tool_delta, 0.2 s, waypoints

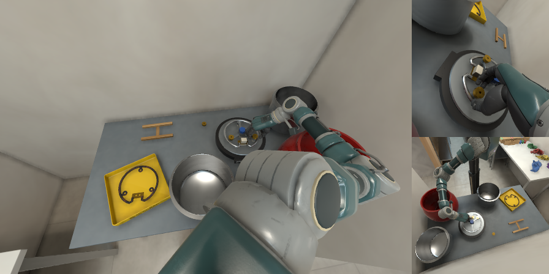R 248 634 430, 0 100 1, -100 0 5, 34, tips 15 23 124, 24 71 125, 6 71 125, -10 40 66, -21 39 60. Base. Head -48 56. Camera 734, 0 83 56, 100 0 0

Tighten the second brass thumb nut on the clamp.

R498501500501500442501t500500500i500500500m500500500r500500499l500500500 B500500500 E500500
